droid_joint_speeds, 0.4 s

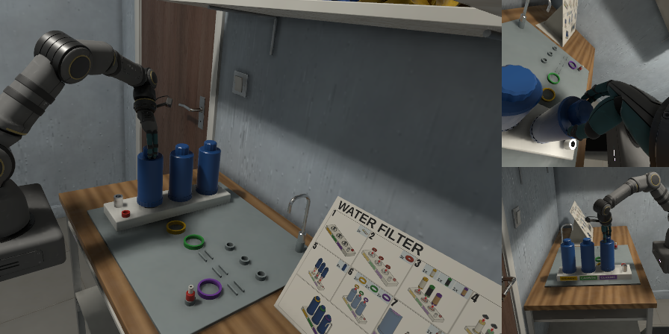R joints -1 35 35 82 -40 101 148, 454 93 226, -1 -1 -100, -31 -95 1, 52, tips 12 8 104, 20 72 105, 6 73 105. Torso joints 573. Base. Camera 66 -805 608, 61 69 -39, 78 -62 12

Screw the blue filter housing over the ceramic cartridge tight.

[0.12, -0.28, 0.12, 0.43, -0.23, -0.42, -0.53, 0.35, 0.002, 0.004, 0.000, 0.000, -0.005, 0.000, 0.000, -0.005, 0.000, 0.000, 0.000, 0.000, 0.000]
